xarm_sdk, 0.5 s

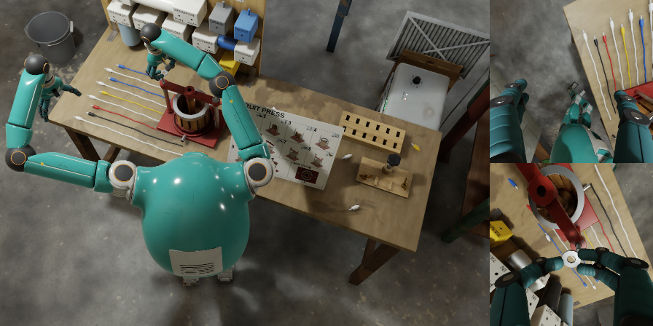R 503 99 291, 4 -6 -100, -57 82 -7, 17, tips 0 -19 130, 12 16 130, -12 15 131. L 361 470 315, 1 0 -100, 64 -77 1, 126, tips 0 75 145, 12 -74 147, -12 -74 147. Base. Camera -621 -98 1771, 44 -5 -90, -7 -100 3
right.set_servo_cartesian([503.3, 99.2, 291.0, -175.9, -0.3, -145.5])
right.set_gripper_position(116)
right.move_thumb(0.0, -19.0, 129.9)
right.move_index(11.5, 16.2, 130.3)
right.move_middle(-11.5, 14.5, 130.5)
left.set_servo_cartesian([360.6, 470.2, 314.6, 179.5, -0.5, 40.0])
left.set_gripper_position(850)
left.move_thumb(0.0, 75.1, 145.4)
left.move_index(11.5, -74.0, 146.6)
left.move_middle(-11.5, -74.0, 146.6)
base.move(0.0, 0.0, 0.0)

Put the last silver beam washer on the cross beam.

right.set_servo_cartesian([504.8, 108.5, 285.4, -175.9, 0.2, -145.3])
right.set_gripper_position(17)
right.move_thumb(0.0, -15.1, 128.0)
right.move_index(11.5, 13.5, 129.2)
right.move_middle(-11.5, 12.4, 129.6)
left.set_servo_cartesian([360.8, 469.3, 315.0, 179.4, -0.5, 40.0])
